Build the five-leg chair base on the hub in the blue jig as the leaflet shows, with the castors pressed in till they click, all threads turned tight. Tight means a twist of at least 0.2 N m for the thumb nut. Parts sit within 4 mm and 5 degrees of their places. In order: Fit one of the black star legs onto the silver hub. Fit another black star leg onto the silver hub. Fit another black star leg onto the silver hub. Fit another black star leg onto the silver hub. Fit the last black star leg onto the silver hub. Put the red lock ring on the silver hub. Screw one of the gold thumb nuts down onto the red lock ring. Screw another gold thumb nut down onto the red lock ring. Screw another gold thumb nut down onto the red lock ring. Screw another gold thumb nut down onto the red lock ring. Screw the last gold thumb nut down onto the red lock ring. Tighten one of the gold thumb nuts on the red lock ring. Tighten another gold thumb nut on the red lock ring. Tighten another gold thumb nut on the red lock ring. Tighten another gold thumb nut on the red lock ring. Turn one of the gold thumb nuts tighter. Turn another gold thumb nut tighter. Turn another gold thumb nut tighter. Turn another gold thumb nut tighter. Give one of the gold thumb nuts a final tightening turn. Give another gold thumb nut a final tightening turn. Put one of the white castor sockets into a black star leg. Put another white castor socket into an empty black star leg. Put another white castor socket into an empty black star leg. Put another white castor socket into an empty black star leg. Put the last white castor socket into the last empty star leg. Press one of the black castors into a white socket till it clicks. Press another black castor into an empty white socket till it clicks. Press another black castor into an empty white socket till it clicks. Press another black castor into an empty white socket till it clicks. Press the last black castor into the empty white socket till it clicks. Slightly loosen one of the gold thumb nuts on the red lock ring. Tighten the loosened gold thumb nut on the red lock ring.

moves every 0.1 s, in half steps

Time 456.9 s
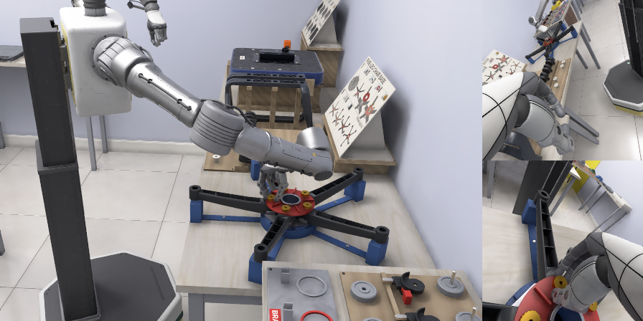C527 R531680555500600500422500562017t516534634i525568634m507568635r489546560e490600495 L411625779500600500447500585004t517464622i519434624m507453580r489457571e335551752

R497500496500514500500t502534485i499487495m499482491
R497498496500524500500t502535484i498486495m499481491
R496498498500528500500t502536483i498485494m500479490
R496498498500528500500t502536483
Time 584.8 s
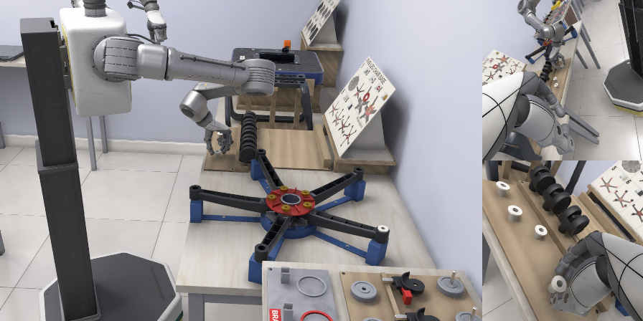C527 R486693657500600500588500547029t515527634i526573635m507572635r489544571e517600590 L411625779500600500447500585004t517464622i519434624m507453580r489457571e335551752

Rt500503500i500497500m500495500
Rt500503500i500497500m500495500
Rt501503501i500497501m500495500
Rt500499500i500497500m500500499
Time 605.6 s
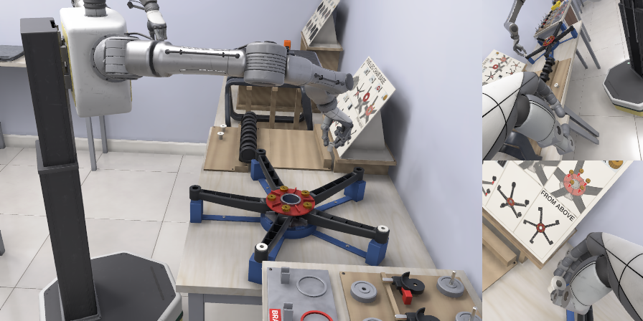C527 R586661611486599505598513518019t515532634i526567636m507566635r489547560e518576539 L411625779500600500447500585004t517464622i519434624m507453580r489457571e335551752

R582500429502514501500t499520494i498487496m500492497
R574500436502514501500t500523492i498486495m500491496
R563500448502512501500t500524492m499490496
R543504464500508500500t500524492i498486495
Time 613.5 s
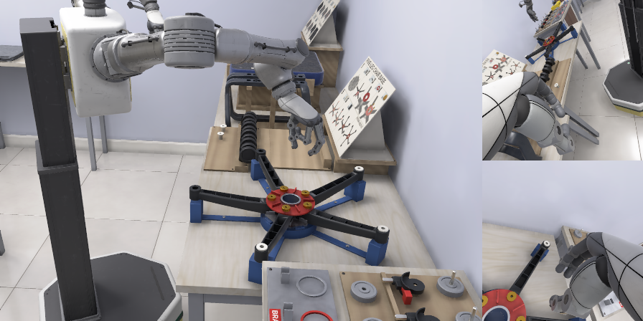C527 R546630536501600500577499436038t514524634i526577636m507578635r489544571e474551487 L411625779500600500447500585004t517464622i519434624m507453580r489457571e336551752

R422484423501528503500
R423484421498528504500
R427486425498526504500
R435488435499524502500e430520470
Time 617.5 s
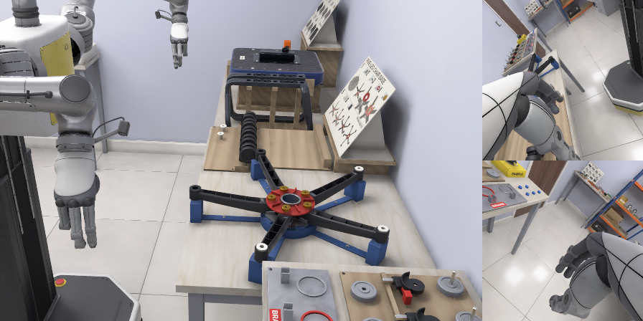C527 R435625428500600500515500401038t514524634i526577636m507578635r489544571e351557425 L442625717500600500485500599090t509505635i522392636m506406635r489457571e362551723

Lm501482501
Lm500490500
hold
L501502498500496500500t501495501i500504501m500504500
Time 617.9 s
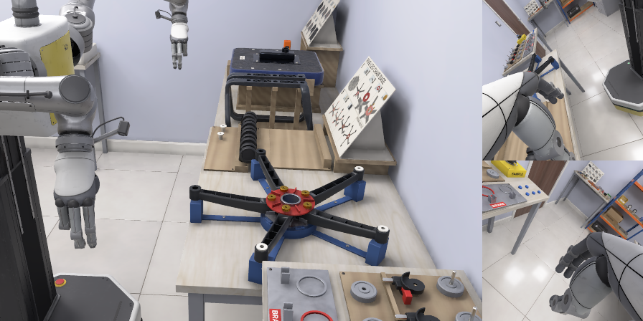C527 R435625428500600500515500401038t514524634i526577636m507578635r489544571e351557425 L442625717500600500485500599104t509510633i525388635m507387635r489457571e362551723

L516514493500486500500t501491501i500508501m500509500
L531530485500472500500t502489501i500511501m500512500
L547546480500456500500t502489500i500511500m500511500
L561556476501444498500t502490500i500509500m500511500
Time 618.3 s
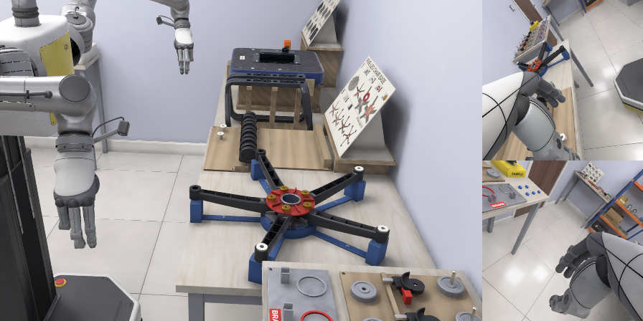C527 R435625428500600500515500401038t514524634i526577636m507578635r489544571e351557425 L448631715499600500466500594082t511498634i525400636m507400635r489457571e365552724

L566562472501440498500t502490500i500509499m500511500
L567562473502438496500t502490500i500510500m500511500
L567564473502436496500t502489500i500510500m500511500
L565560474502438496500t502490500i500510500m500511500
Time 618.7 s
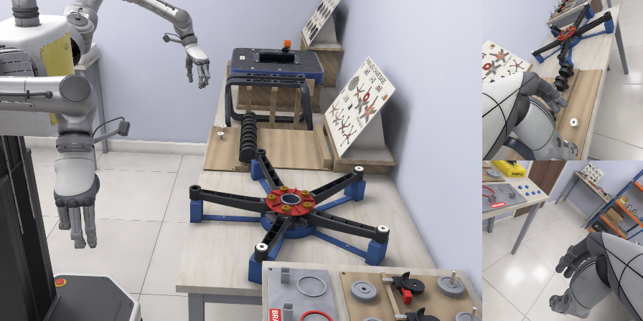C527 R435625428500600500515500401038t514524634i526577636m507578635r489544571e351557425 L461644710498600500432498573060t512487634i525410636m507412636r489457571e372554725

L555550475500448496500t502491500i500510500m500505500
L547542478501458494500t500498500i500505500m500505500
L543538480501460494500t500498500i500504500m500503500
L543538480500462496500t500501500m500501500
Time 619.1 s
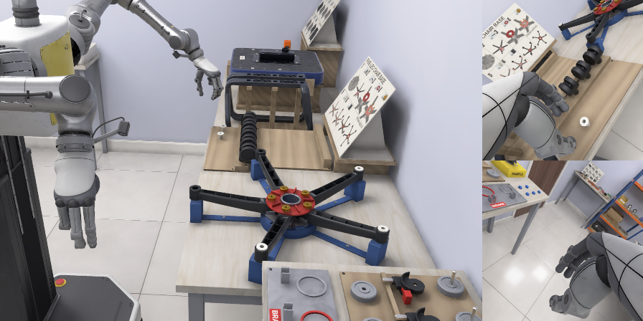C527 R435625428500600500515500401038t514524634i526577636m507578635r489544571e351557425 L475656705498600501408498540042t514479634i525421636m507421636r489457571e379558726

L538540480499464497500t500492499i500506499m500504499r500500499
L538542480499464497500t500499500i500501500m500501500r500499500
L536552484500466496500t500498500i500501500m500502500e536564506
L535566485500468496500i500498500m500499500r500500501
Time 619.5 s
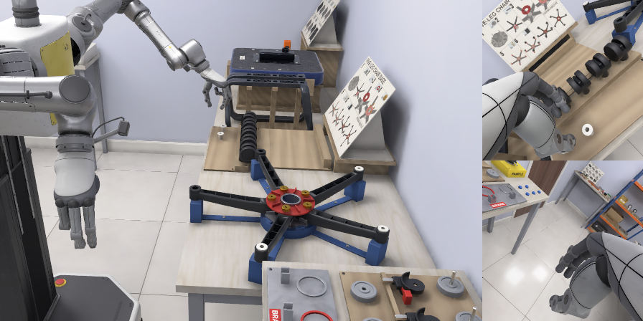C527 R435625428500600500515500401038t514524634i526577636m507578635r489544571e351557425 L483666701499600500401499515037t514476634i525423635m507423635r489456571e387568727

L525572491500476496500
L514568496501486498500
L504558500501494498500
L500542500
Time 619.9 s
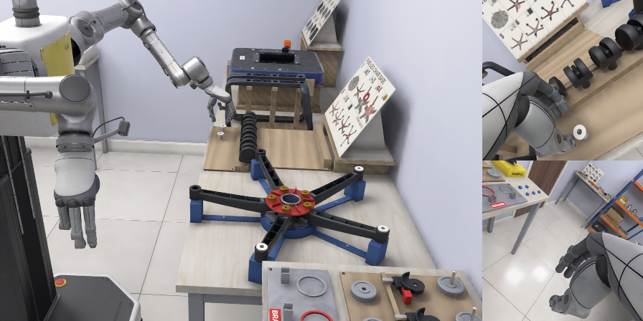C527 R435625428500600500515500401038t514524634i526577636m507578635r489544571e351557425 L487680700499600500400499503037t514476634i525423635m507422635r489457572e393581727

L498522499
hold
hold
hold
hold
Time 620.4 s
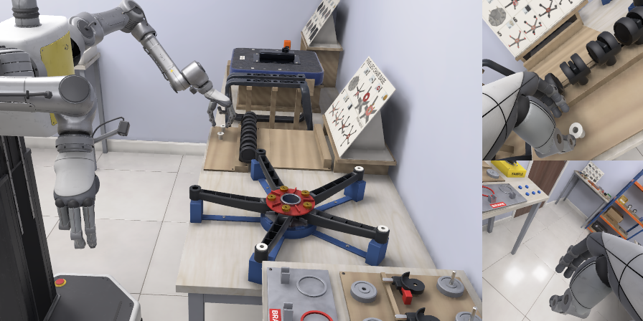C527 R435625428500600500515500401038t514524634i526577636m507578635r489544571e351557425 L487683699500600500400500503037t514476634i525423635m507422635r489457572e393584727

L499500502
hold
hold
L499512502
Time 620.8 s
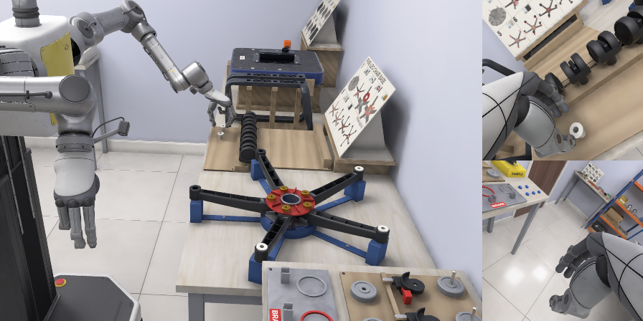C527 R435625428500600500515500401038t514524634i526577636m507578635r489544571e351557425 L487684700500600500400500503037t514476634i525423635m507422635r489457572e393584727

L498528504
L498534504
L499530502
L500526500
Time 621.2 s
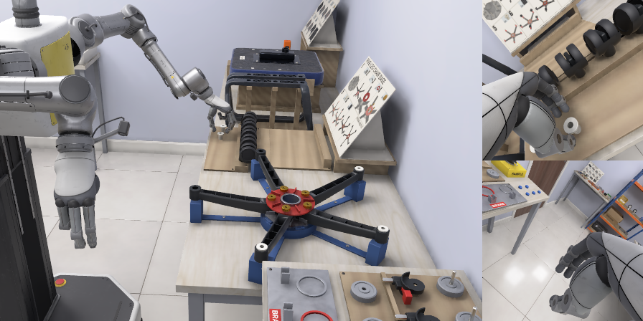C527 R435625428500600500515500401038t514524634i526577636m507578635r489544571e351557425 L487691700500600500400500503037t514476634i525423635m507422635r489457572e394590726

L498522499
L497512501
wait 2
Lt500499500i500501500m500501500
Lt501495500i500504500m500505500
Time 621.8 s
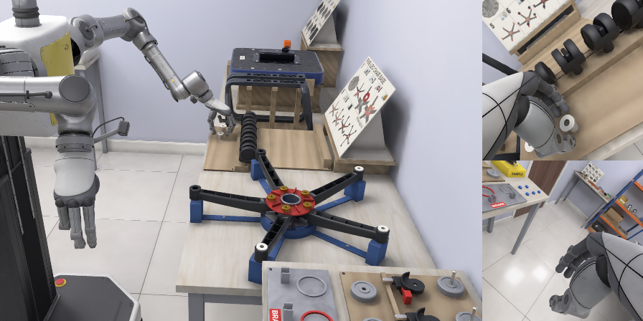C527 R435625428500600500515500401038t514524634i526577636m507578635r489544571e351557425 L487693700500600500400500503037t514476634i525423635m507422635r489457572e394592726

hold
Li500504500m500505500
Lt501497500i500504500m500505500
Lt500497500i500504500m500505500
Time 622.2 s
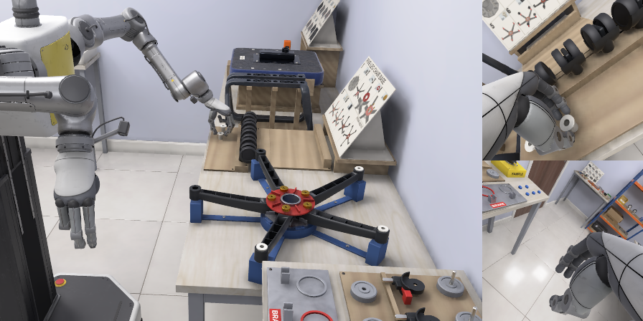C527 R435625428500600500515500401038t514524634i526577636m507578635r489544571e351557425 L487693700500600500400500503028t515471634i525427635m507428635r489457572e394592726

Lt501497500i500504500m500505500
Lt501496500i500504500m500505500
Lt500501500i500499500m499500500
Lt501491498i499504499m500503498r500500498
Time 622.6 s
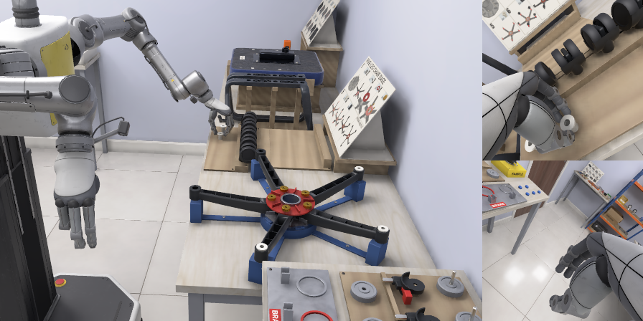C527 R435625428500600500515500401038t514524634i526577636m507578635r489544571e351557425 L487693700500600500400500503022t515470634i526431636m507433636r489457572e394592726

Lt502481494i499508497m500507496r500500497
Lt502475491i498512496m500511495r500500497
L498494499t502477492i498512496r500500497
L498476499t501478493i498514496m499509497r500500497
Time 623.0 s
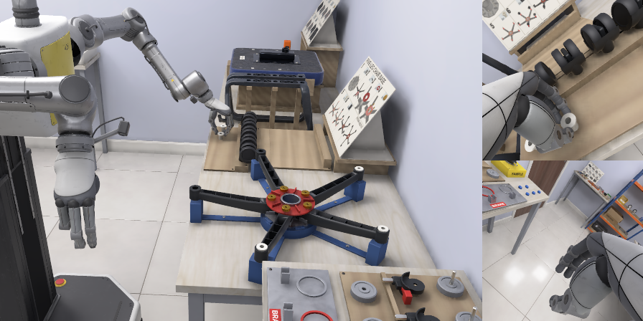C527 R435625428500600500515500401038t514524634i526577636m507578635r489544571e351557425 L487693700500600500400500503016t516465633i525430635m507436633r489457568e394592726

L498450499t501479493r500500497
L498424499t501479493m500507498r500500497
L498406499t501479492i497519494r500499497
L497398496t501479493r500499497
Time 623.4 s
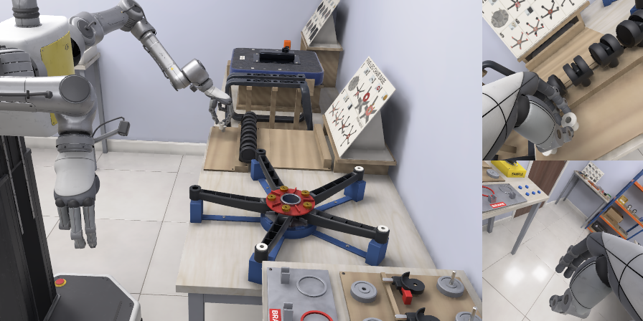C527 R435625428500600500515500401038t514524634i526577636m507578635r489544571e351557425 L488679700501600500400500503014t516464633i526429636m507439633r489456565e392581727

L499402486499500502500t501479492r500499497
L502422455t501478492
L506448423498500504500t501478492r500499498
L509474400498500504500t501478492e539508492
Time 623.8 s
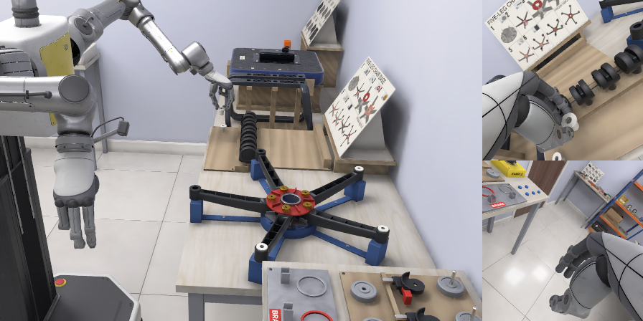C527 R435625428500600500515500401038t514524634i526577636m507578635r489544571e351557425 L488662691499600499400499503014t516465633i526430636m507439633r489455561e391572726

L511492389498500504500t501478492m500504499r500498499
L512498388498500504500t501478492
L509498388497500505500t501478492
L510496387t501478492
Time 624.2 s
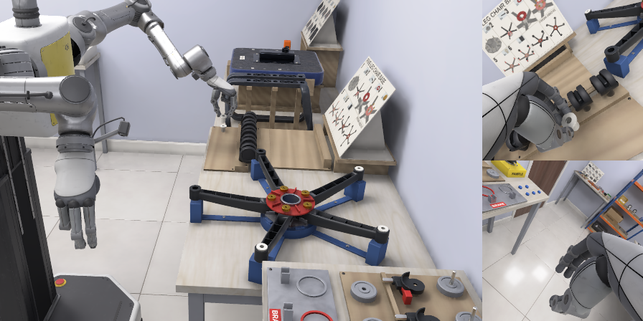C527 R435625428500600500515500401038t514524634i526577636m507578635r489544571e351557425 L491661667496600498400496503014t516465633i526430636m507439634r489453560e403579724

L507498387498500504500t501478492
L507500387498500504500t501478492e578540463
L504498388498502504500t501478492e579536457
L501498386496502503500t501478492m500503499e577538451
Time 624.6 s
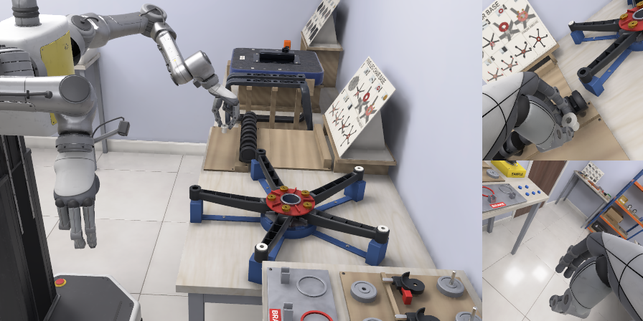C527 R435625428500600500515500401038t514524634i526577636m507578635r489544571e351556425 L493661643494600497400494503014t516465633i526430636m507439634r489453560e419587716

L494500387496500503500t500478492e576538446
L490498390498500504500t500478492e574538440
L486498389498500504500t500478492e573534433
L481498389t500478492e571530429
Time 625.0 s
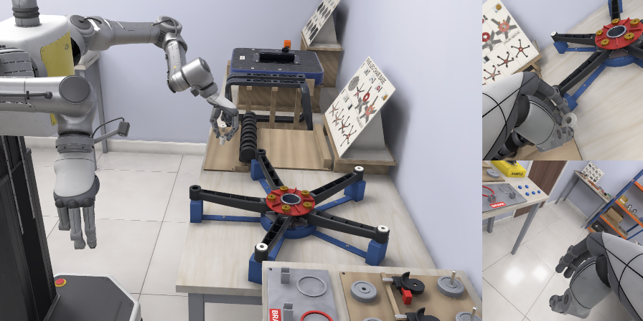C527 R435625428500600500515500401038t514524634i526577636m507578635r489544571e350557425 L491661618491599495400491503014t516465633i526430636m507439634r489453560e435595704

L477498392498500504500t500478492
L473498392498500504500t500478492
L470498392496500503500t500478492
L467498395496500503500t500478492e552524414
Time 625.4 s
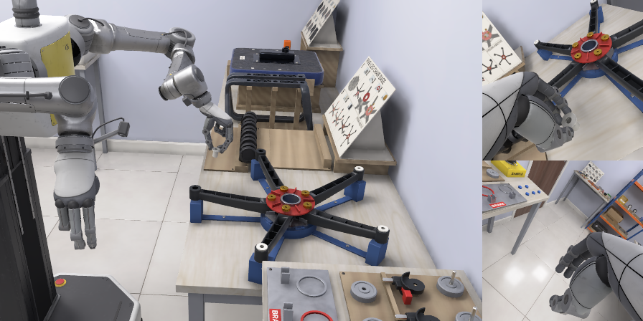C527 R435625428500600500515500401038t514524634i526577636m507578635r489544571e350557425 L486661594489599493401489503014t516465633i526430636m507439634r489453560e448602687

L464498396498502504500t500478492i497519493
L462498395498502504500t500478492
L463500397498500504500t500478492
L466500408t500478492e530516409
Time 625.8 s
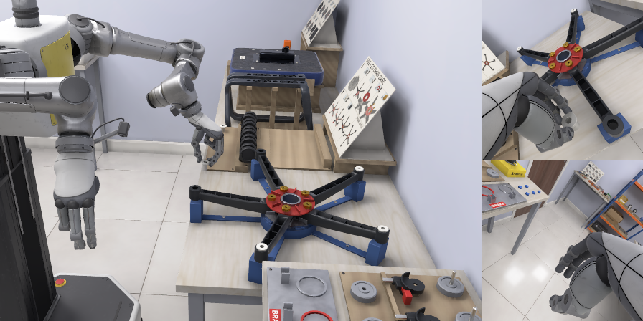C527 R435625428500600500515500401038t514524634i526577636m507578635r489544571e350557425 L478661571486599492401486504014t516465633i528430636m507439634r489453560e458607666

L471498425497500501500t500478492e522508423
L481502448497500501500t500478492
L489508471t500478492
L493506487t500478492
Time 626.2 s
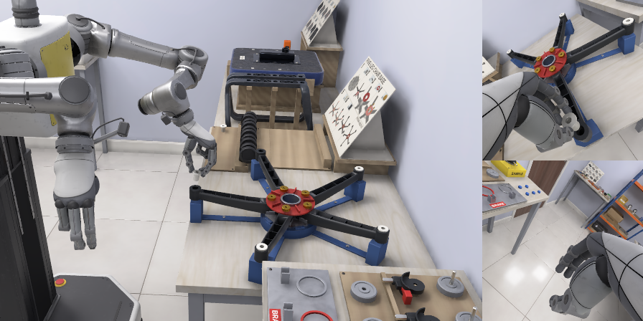C527 R435625428500600500515500401038t514524634i526577636m507578635r489544571e350557425 L474662559485599492401486503014t516465633i528430636m507439634r489453560e461609654

Lt500478492m500503499
Lt500478492
Lt500478492i495519493
Lt500478492
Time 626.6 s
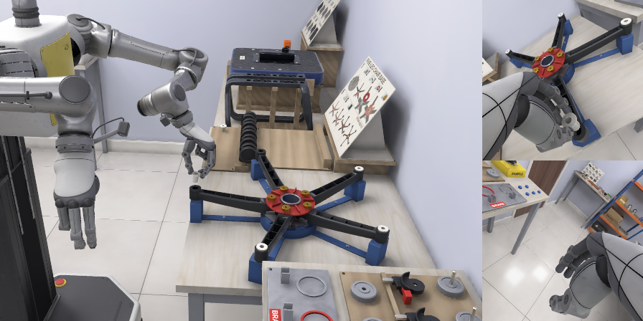C527 R435625428500600500515500401038t514524634i526577636m507578635r489544571e350557425 L474663558485599491401486504014t516465633i527430636m507439634r489453560e461610653

Lt500478492
L498498504t500478492m500502499
L497498505t500478492
Lt500478492
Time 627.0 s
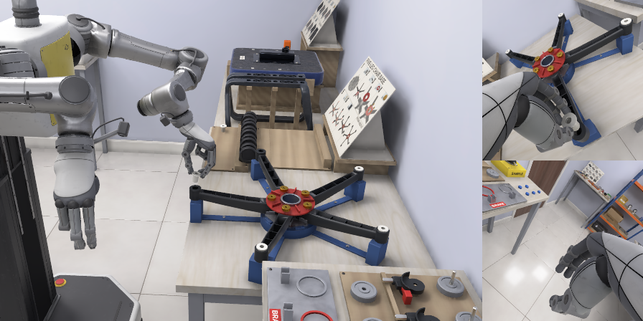C527 R435625428500600500515500401038t514524634i526577636m507578635r489544571e350557425 L474663558485599491401486504014t516465633i526430636m507439634r489453560e461610653

Lt500478492
Lt500478492
Lt500478492
L498504504t500478492
L496514507499500502500t499478492
L493522508t499478492
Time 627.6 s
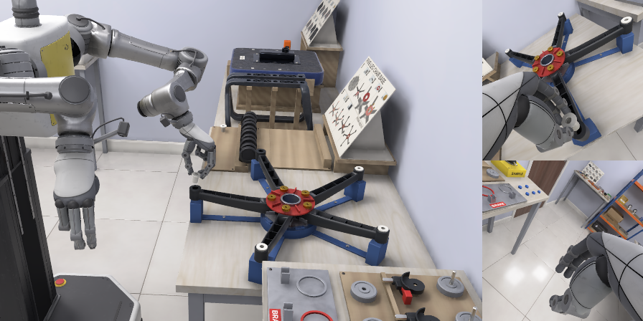C527 R435625428500600500515500401038t514524634i526577636m507578635r489544571e350557425 L474664559485598491401485504014t516465633i526430636m507439634r489453560e461611654

L494522506t499478492
L496516503t499478492
L497512501t499478492
L499508502t499478492
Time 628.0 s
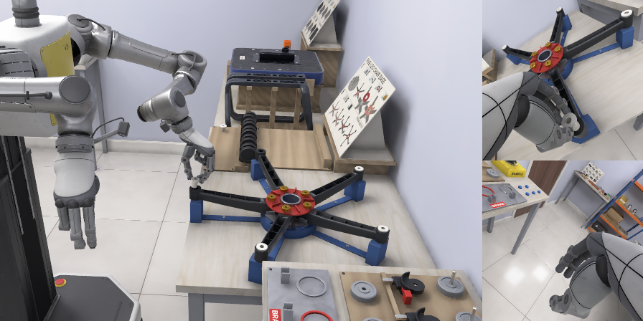C527 R435625428500600500515500401038t514524634i526577636m507578635r489544571e350557425 L473668559485598491401485504014t516465633i526430636m507439634r489453560e460613654

L501504503t499478492
Lt499478492i497520493
L500500504t499478492
L502500505t499478492
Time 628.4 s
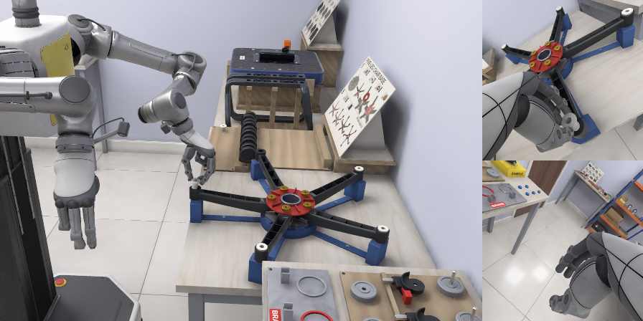C527 R435625428500600500515500401038t514524634i526577636m507578635r489544571e350557425 L474669559485598491401485504014t516465633i526430636m507439634r489453560e459614655

L503500504t499478492
L501500503t499478492
L499502502t498478492m500501500
Lt498478492
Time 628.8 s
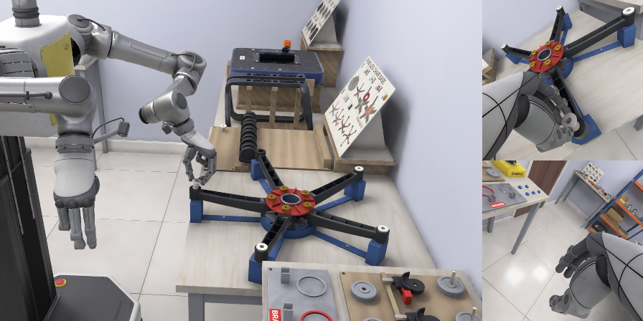C527 R435625428500600500515500401038t514524634i526577636m507578635r489544571e350557425 L474670560485598491401485504014t516465633i526430636m507439634r489453560e459614655

Lt498478492
Lt498478492m500502499
Lt498478492
Lt498478492
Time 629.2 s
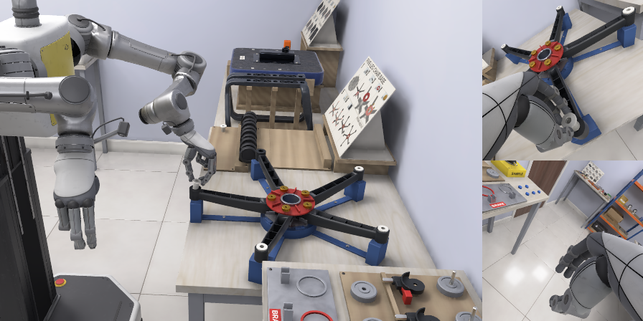C527 R435625428500600500515500401038t514524634i526577636m507578635r489544571e350557425 L474670560485598491401485504014t516465633i526430636m507439634r489453560e459614655

L496500503502500496500t498478492
L493502501506500489500t498478492
L492506498508500486500t498478492
L490508497509500484500t498478492
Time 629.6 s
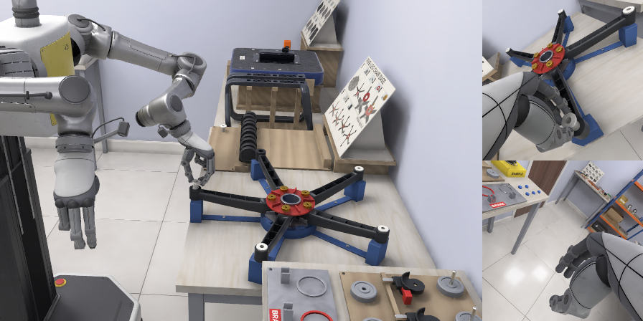C527 R435625428500600500515500401038t514524634i526577636m507578635r489544571e350557425 L474670559491599494400491503014t516465633i526430636m507439634r489453560e459615653

L492506498508500486500t498478492
L492506498507500488500t498478492m500501500e505498478
L494506499505500491500t498478493
L497504501t498479493
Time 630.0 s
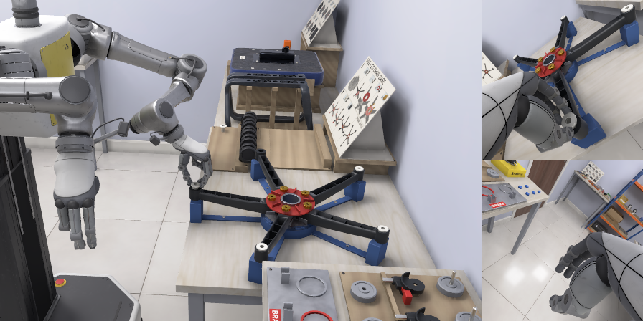C527 R435625428500600500515500401038t514524634i526577636m507578635r489544571e350557425 L473672559500600499400500503014t516465633i526430636m507438635r489453560e460615648

Lt497479492
Lt497478492
Lt497478492
Lt497479492
Lt497479492
Lt497479492
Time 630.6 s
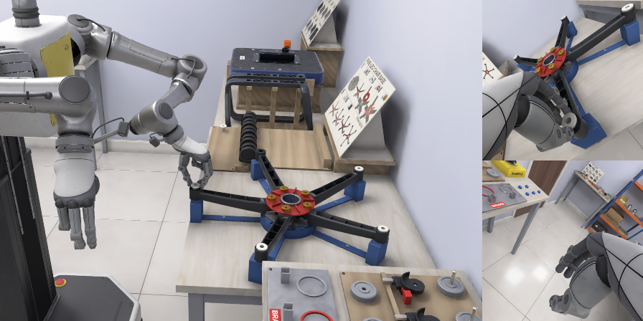C527 R435625428500600500515500401038t514524634i526577636m507578635r489544571e350557425 L473673559500600500400500503014t516465634i526430636m507438635r489453560e460615648

Lt498489497i498511497
Lt500500501i500501500m500501500
Lt500501500i500499500m500499500
L497496501
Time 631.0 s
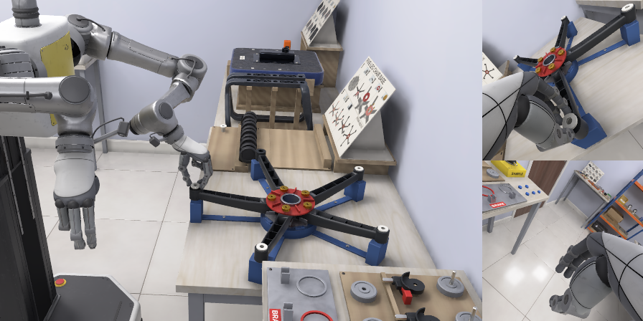C527 R435625428500600500515500401038t514524634i526577636m507578635r489544571e350557425 L473673559500600500400500503017t516467635i526429636m507438635r489453560e460615648

Lt500500499i500499500m500498500
Li500499500m500498500
L498498504t499504500i500495500m500493500
L498496504t499508500i499492499m500485500r500502505
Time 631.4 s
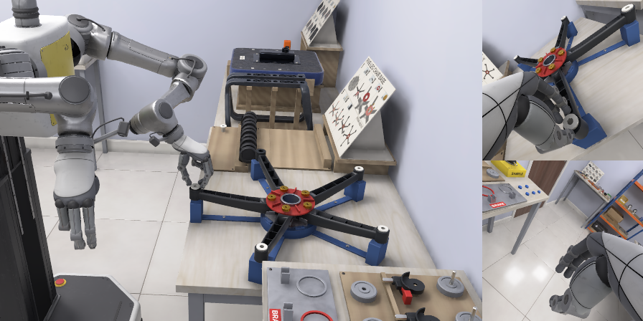C527 R435625428500600500515500401038t514524634i526577636m507578635r489544571e350557425 L473672559500600500400500503024t515469634i526425636m507433635r489453561e460615648

L501488507t499508500r500503507
L505472516i499497499r500503507
L512470541i500501500r500501506
L522482572e492474569
